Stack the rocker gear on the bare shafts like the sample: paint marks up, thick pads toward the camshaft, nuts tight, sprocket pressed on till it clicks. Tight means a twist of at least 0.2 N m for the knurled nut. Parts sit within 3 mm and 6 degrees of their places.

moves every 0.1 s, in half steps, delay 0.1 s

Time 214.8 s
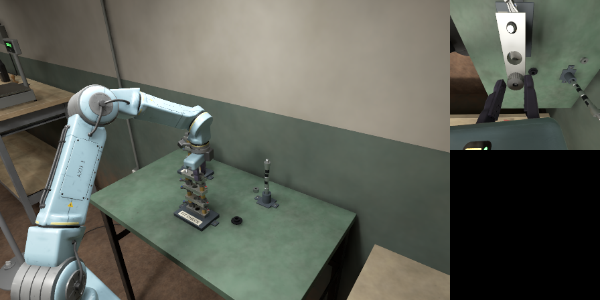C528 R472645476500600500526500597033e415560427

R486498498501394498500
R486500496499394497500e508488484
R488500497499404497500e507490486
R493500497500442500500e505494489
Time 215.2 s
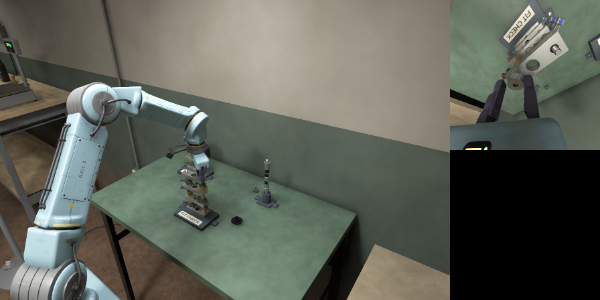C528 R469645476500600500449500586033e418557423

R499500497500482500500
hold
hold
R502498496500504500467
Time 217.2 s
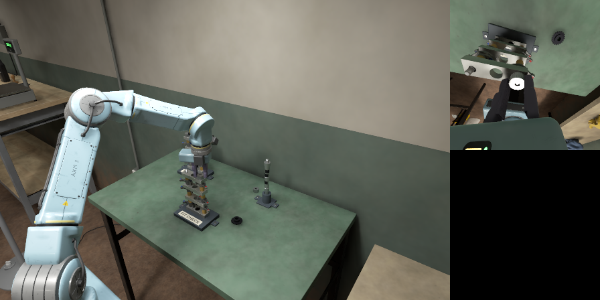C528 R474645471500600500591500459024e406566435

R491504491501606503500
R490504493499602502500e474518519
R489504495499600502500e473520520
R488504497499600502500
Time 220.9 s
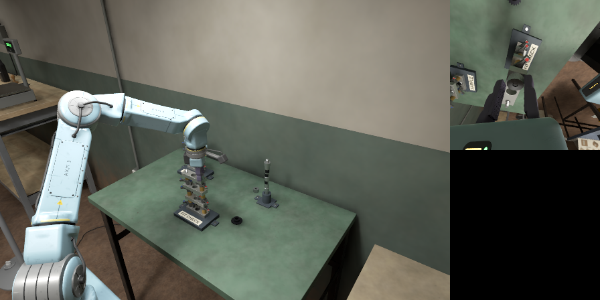C528 R471645469500600500506500400034e402567436

R514498502501398498500
R513500506501396498500
R511500510501394498500
R510500511500394500500
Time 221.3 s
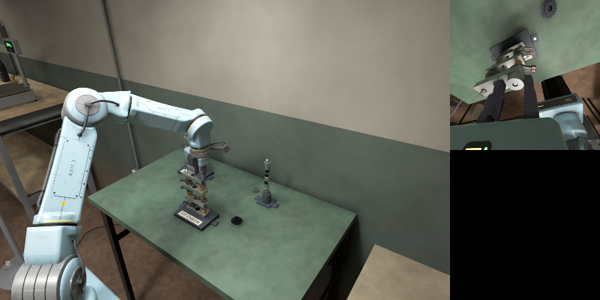C528 R474645470500600500575500434034e407564433

R506500511500392500500
R504500515501390498500e516496494
R499498515501390498500
R498500514499390497500
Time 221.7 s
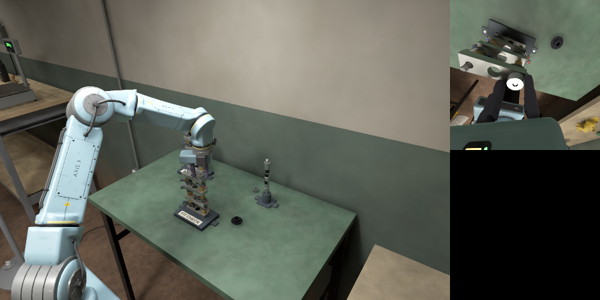C528 R475645473500600500599500511034e411563431

R497500512501392498500
R492500512500394500500
R494498508500424500500
R496500503501468498500
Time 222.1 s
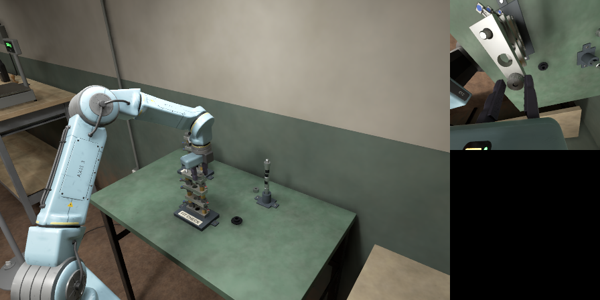C528 R474645475499600500567500574034e415561428

hold
R499500502500500500500
hold
R500500500500500500467
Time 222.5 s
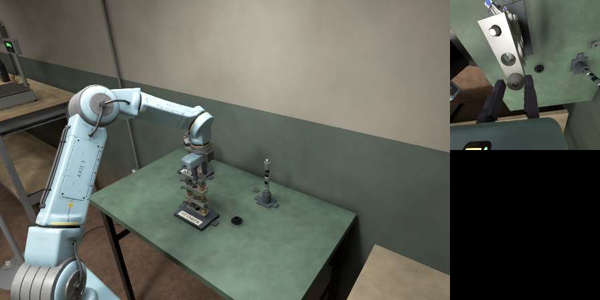C528 R473645476500600500565500576034e415561428

R499500497498502499500
R496500494498508499500
R499500493500540500500
R502500490501580503500
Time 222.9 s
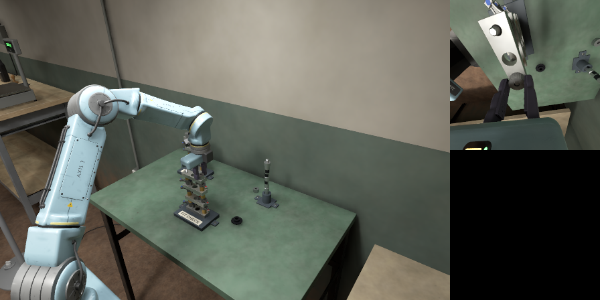C528 R473645475500600500574500567025e414561429

R502500490499602502500
R501500489499610502500
R499500488499612502500
R496500489501612503500
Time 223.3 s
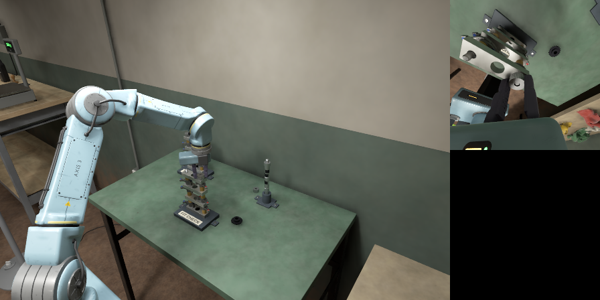C528 R474645472500600499600500493025e410563432

R493500490501610503500
R493500492501608503500
R490502493501608503500
R489502495499608502500e468518520
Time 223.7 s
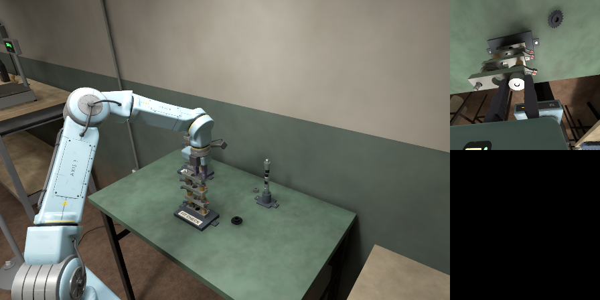C528 R473645470500600500564500423025e406565434

R487502499499606502500e467522524
R488502501500604500500e472518518
R488502503500604500500e477514511
R489502504502574501500e485510508
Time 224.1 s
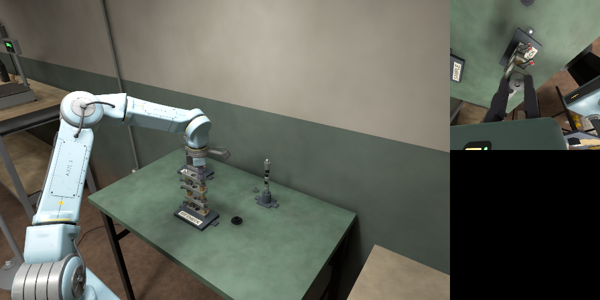C528 R471645469500600499492499400026e400569438

R495502506502532501500
hold
hold
R496500505502538501500
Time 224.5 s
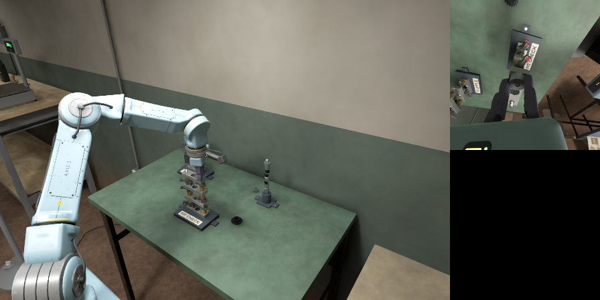C528 R471645470500600499478499402024e399570438

R492500507502576501500
R491500509500590500500
R493502510500588500500
R497502512502586501500
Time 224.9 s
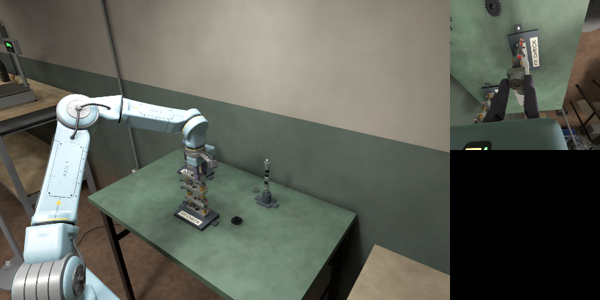C528 R469645470500600499427499431025e397572440

R497502512502586501500
R499502513502588501500
R501500512500582500500
R504500506500552500500
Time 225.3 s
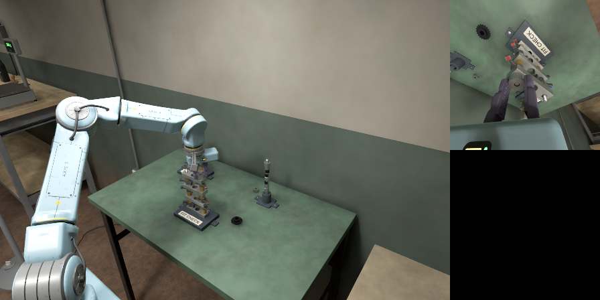C528 R468645472499600499401499486025e395574442

hold
hold
hold
R500500500501502498518e492506503
R496500500
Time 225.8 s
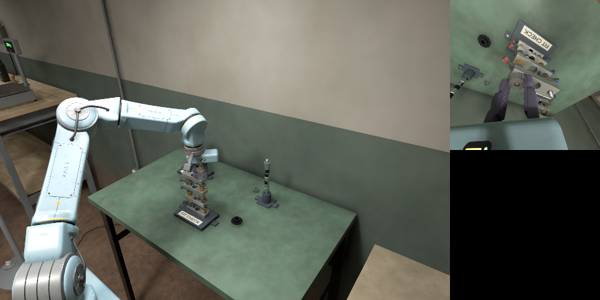C528 R468645472499600500400499494025e395574442

R494500499
R498496499
R500482500
R505468503500498500500
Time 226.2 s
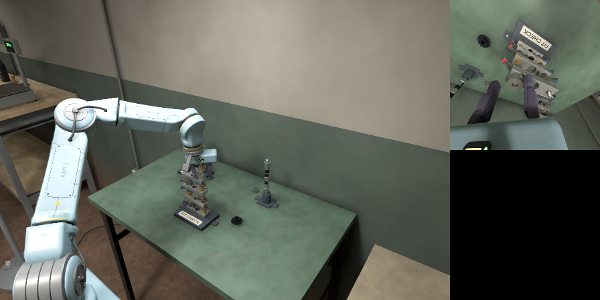C528 R467644472500600500400500494043e394574441

R528472515496484500500
R554490530489468499500
R564512537486454496500
R560524532487448494500
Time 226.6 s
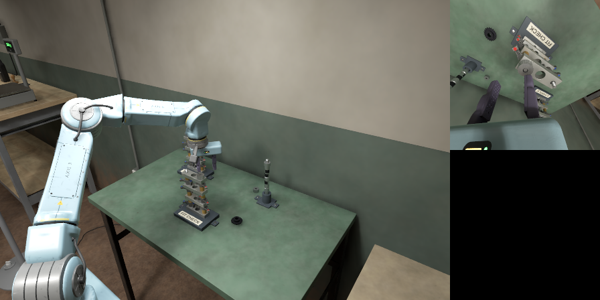C528 R475640477501600495402500478043e404577444

R554530530487444494500
R552532526486444491500
R547530527487444490500
R545528526490446489500
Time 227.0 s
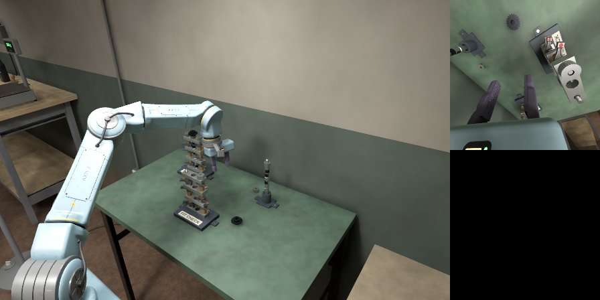C528 R487647483510599486420500440043e413587449

R546526524490446489500
R544526525491444487500
R544526525493444486500
R544524525496446485500
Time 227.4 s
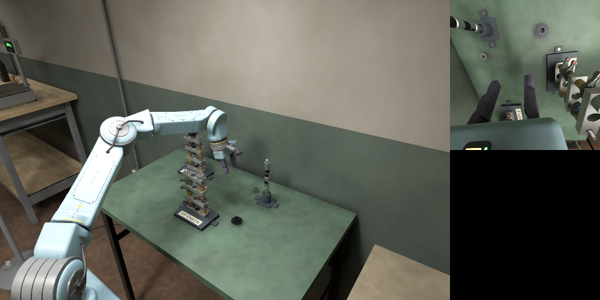C528 R497652488524596486452499412043e416595452

R545522528497446483500
R545524528497444483500
R546526528500444482500
R546526528501446483500
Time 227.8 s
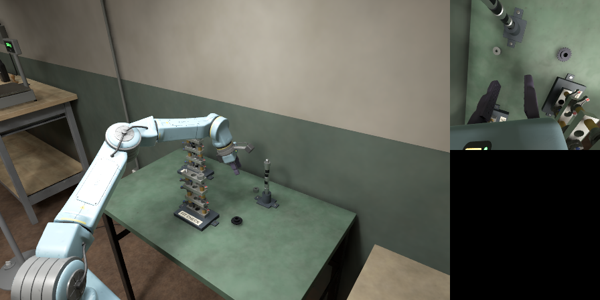C528 R507658494538592496492499400043e418600454

R546526533503446484500
R548528534503444484500
R552530535506446483500
R552534535508448484500
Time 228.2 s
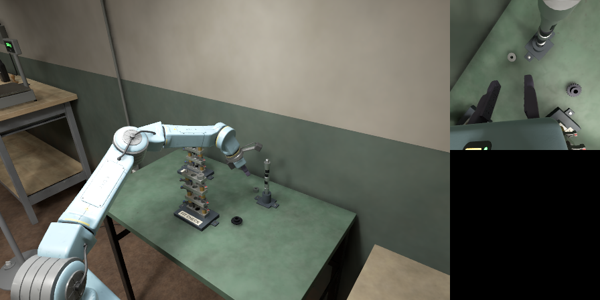C528 R517664501546587516533499406043e426603453

R548540534508454488500
R542544528508462493500
R526542519504478495500
R513536510
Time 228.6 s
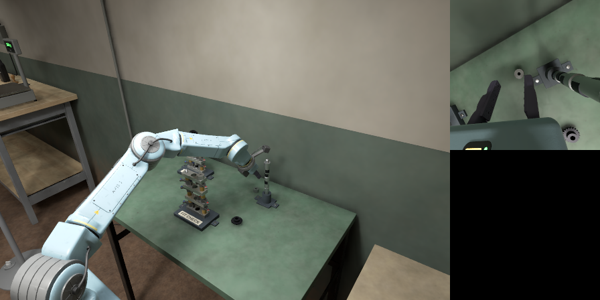C528 R527673508545583534561499421043e437608451

R504518506
R502506501
hold
hold
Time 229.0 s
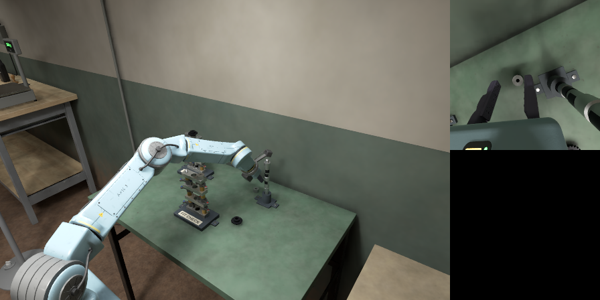C528 R528677509545582535562499422043e438610451

hold
Re504492495
Re511484490
R501500498e518480486
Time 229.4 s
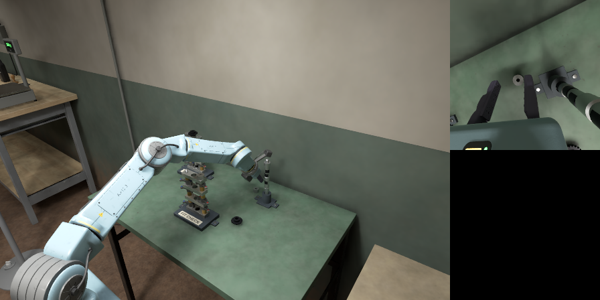C528 R528677509545582535562500422043e439608450

R501500498e518480484
Re518480484
Re518484486
Re518486486
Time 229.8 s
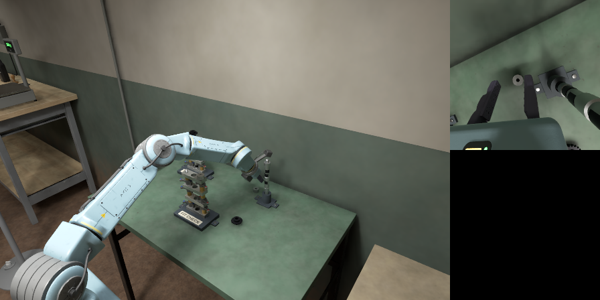C528 R528677509545582535562499422043e443604447

Re518486484
Re518488484
R500498500e516490485
Re515490487
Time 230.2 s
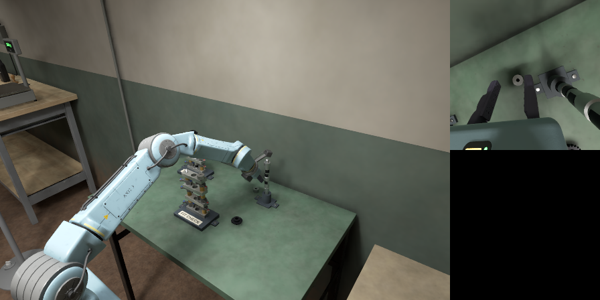C528 R528677509545582535562499422043e447602443

Re515490487
hold
hold
hold
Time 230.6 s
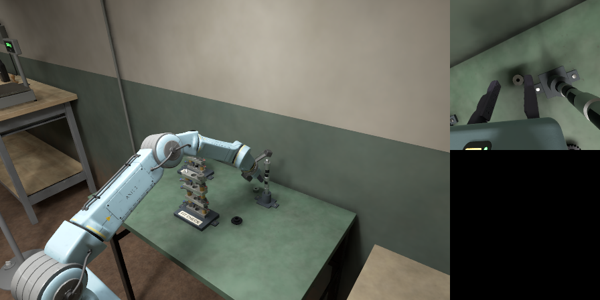C528 R528677509545582535562499422043e449601442

R502512501502500501500
R501526503
R501528503501500498500e495520511
R499520502e490516511
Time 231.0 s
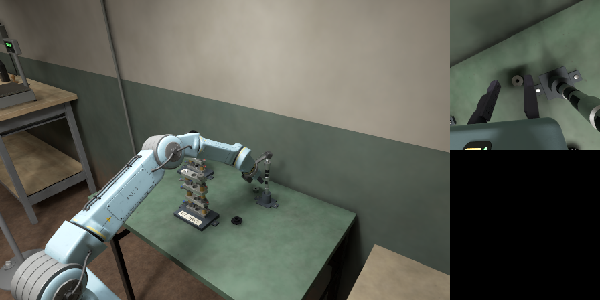C528 R528680509545582536562500422043e449603443

R498512499e494510508
R501506498e496504503
Re499502502
hold
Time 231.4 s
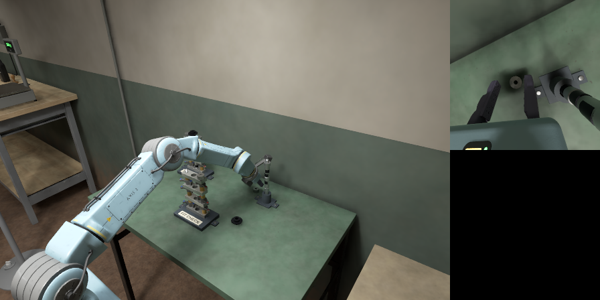C528 R528683509545582536562500422043e448605444

hold
R493514506500500500494
R489526510e487520514
R490530507e489522515
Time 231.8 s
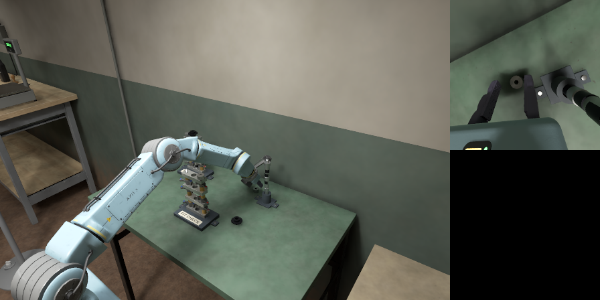C528 R527686510545582536562500422037e447607445

R496526503
R500524500
R499518502
R500508500
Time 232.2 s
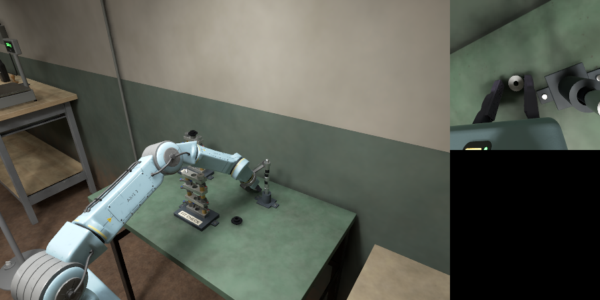C528 R526690510545582536562500422037e447610447

hold
hold
hold
R500500500500500500463
hold
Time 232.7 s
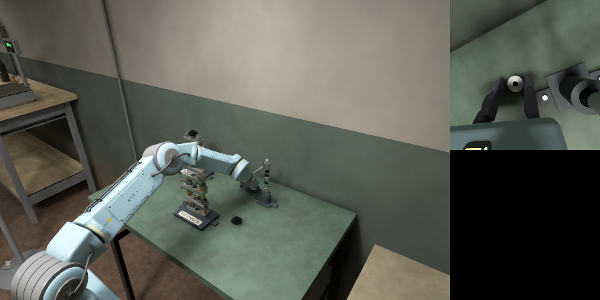C528 R526691510545582536562500422037e447611447

hold
hold
hold
hold
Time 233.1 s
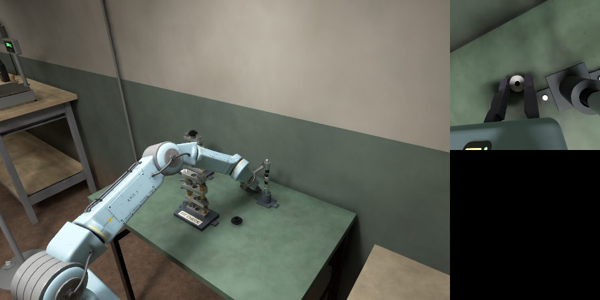C528 R526691510545582536562500422025e447610447

R498488499
R496468500
R478446505
R449434514499502502500
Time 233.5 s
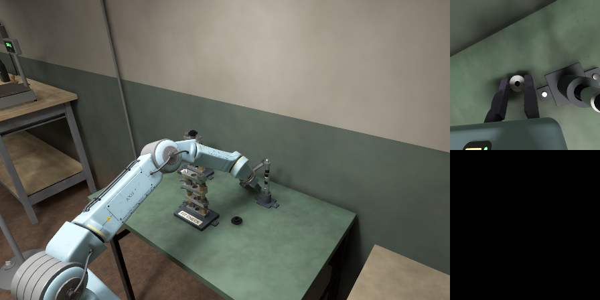C528 R524685511545582536562500422025e445606446

R423432519
R407438520500502500500
R397440518
R396442511500502500500
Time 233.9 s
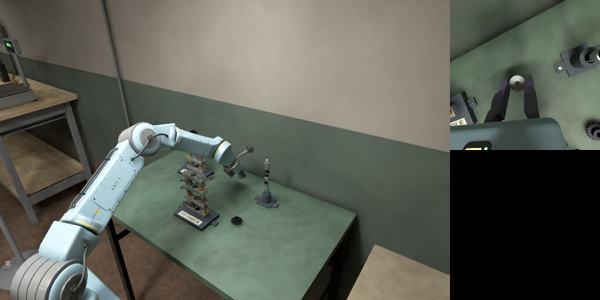C528 R505670515545582536561501421025e427592448

R399440499
R399438484499502502500e413432479
R404438468e414428466
R410438456498504499500e410434462
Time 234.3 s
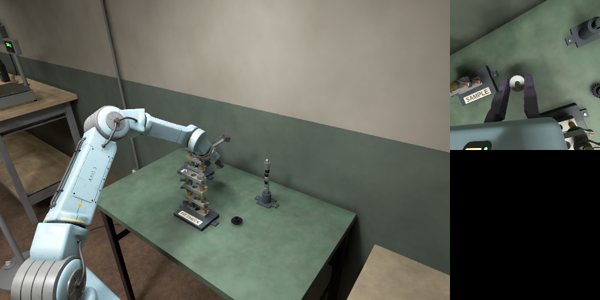C528 R484657512545582535560501420025e408577444

R416438443498504499500e409436453
R427440430
R437442417499502502500
R445448410
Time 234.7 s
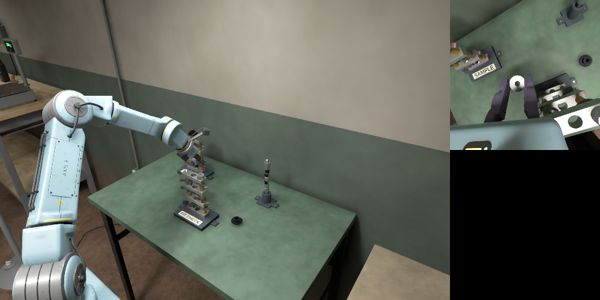C528 R467644498546582534559501419025e391562431

R453458412498502499500e444448432
R462472420498502499500
R469488439
R483506461500502500500
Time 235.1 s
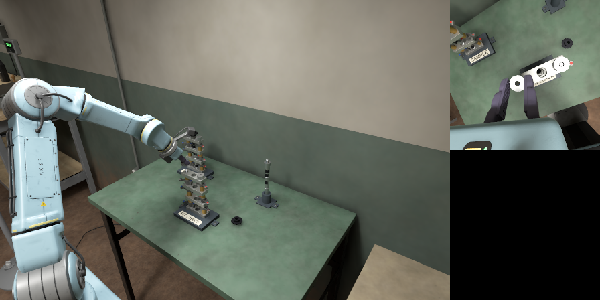C528 R458637481546582534558501419025e382552417

R493514481
R497512492
hold
hold
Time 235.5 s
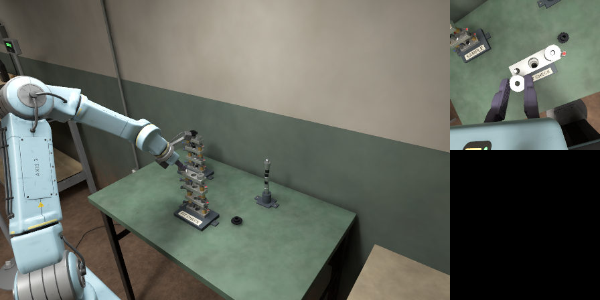C528 R457639478547582534558501418025e381552416

R500500500
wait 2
R502500501
R505500504
R506500507
R507500510
